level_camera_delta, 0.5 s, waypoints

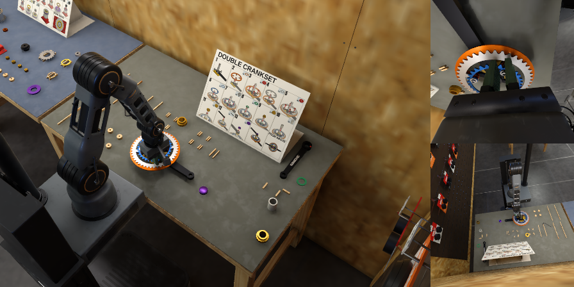R -217 1200 902, 1 100 0, -75 0 -66, 14. Base. Camera 1273, 0 78 63, 100 0 0

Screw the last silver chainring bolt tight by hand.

R503500504500456500500 B500500500
